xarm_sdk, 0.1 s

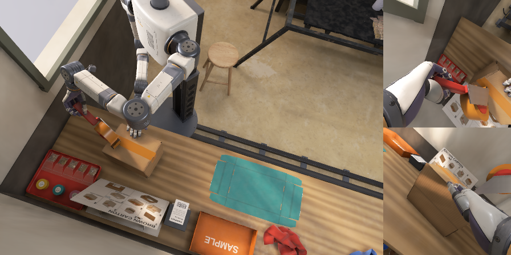R 345 183 944, 25 26 -93, 65 67 36, 30, tips 55 104 75, 27 144 96, 4 154 101, -17 145 97, -40 123 85. L 549 79 1203, 10 65 -75, -48 69 53, 13, tips 6 -33 122, 27 -58 125, 7 -65 128, -12 -50 120, -27 -56 109. Base. Camera 510 734 2241, -28 -26 -92, -79 61 6
right.set_servo_cartesian([345.4, 183.2, 943.8, 159.0, 0.2, 136.1])
right.set_gripper_position(263)
right.move_thumb(55.1, 104.0, 74.5)
right.move_index(26.7, 143.8, 96.3)
right.move_middle(4.4, 153.6, 101.4)
right.move_ring(-17.5, 145.2, 97.2)
right.move_little(-40.3, 123.3, 84.7)
left.set_servo_cartesian([548.7, 79.3, 1202.6, 144.7, 22.8, -160.4])
left.set_gripper_position(118)
left.move_thumb(6.2, -33.5, 122.1)
left.move_index(27.2, -58.3, 124.9)
left.move_middle(6.5, -65.4, 127.5)
left.move_ring(-11.9, -50.4, 119.7)
left.move_little(-27.3, -56.1, 109.0)
base.move(0.0, 0.0, 0.0)

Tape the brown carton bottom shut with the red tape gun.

right.set_servo_cartesian([345.0, 181.2, 932.9, 162.1, 0.0, 136.1])
right.set_gripper_position(130)
right.move_thumb(55.0, 104.0, 74.5)
right.move_index(26.5, 141.9, 98.4)
right.move_middle(3.9, 137.6, 116.0)
right.move_ring(-17.9, 142.9, 99.4)
right.move_little(-40.3, 123.2, 84.9)
left.set_servo_cartesian([556.9, 67.1, 1196.1, 150.7, 24.4, -155.7])
left.set_gripper_position(0)
left.move_thumb(24.3, -67.9, 106.2)
left.move_index(19.6, -37.6, 114.9)
left.move_middle(5.3, -44.2, 117.4)
left.move_ring(-11.9, -49.3, 119.1)
left.move_little(-27.2, -56.1, 109.0)
base.move(0.0, 0.1, 0.0)
